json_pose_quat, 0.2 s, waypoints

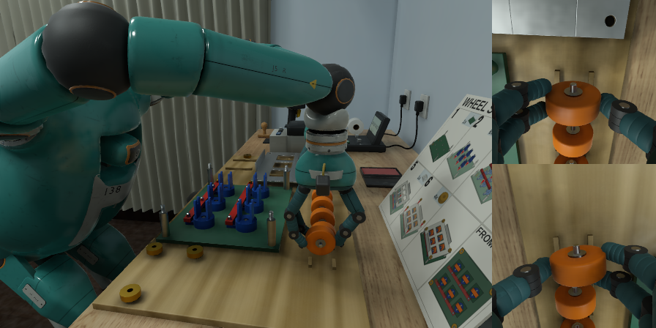R 626 -192 815, 0 1 -100, -100 0 0, 34, tips 0 -26 144, 12 31 146, -12 20 144. L 627 105 815, 0 0 -100, 100 -1 0, 39, tips 0 28 145, 12 -27 146, -12 -28 146. Base. Camera 614 -671 1083, -22 93 -29, 98 22 -4
{"right": {"position": [0.626, -0.192, 0.815], "rotation": [0.002, -0.705, 0.709, 0.002], "gripper": 0.034, "thumb": [0.000, -0.026, 0.144], "index": [0.012, 0.031, 0.146], "middle": [-0.012, 0.020, 0.144]}, "left": {"position": [0.627, 0.105, 0.815], "rotation": [0.001, -0.711, -0.703, 0.001], "gripper": 0.039, "thumb": [0.000, 0.028, 0.145], "index": [0.012, -0.027, 0.146], "middle": [-0.012, -0.028, 0.146]}, "base": [0.000, 0.000, 0.000]}

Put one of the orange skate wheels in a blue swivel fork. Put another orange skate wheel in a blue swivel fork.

{"right": {"position": [0.611, -0.182, 0.857], "rotation": [0.002, -0.642, 0.767, 0.002], "gripper": 0.020, "thumb": [0.000, -0.019, 0.143], "index": [0.012, 0.020, 0.144], "middle": [-0.012, 0.024, 0.146]}, "left": {"position": [0.611, 0.102, 0.857], "rotation": [0.000, -0.765, -0.644, 0.001], "gripper": 0.025, "thumb": [0.000, 0.008, 0.138], "index": [0.012, -0.012, 0.142], "middle": [-0.012, -0.013, 0.142]}}
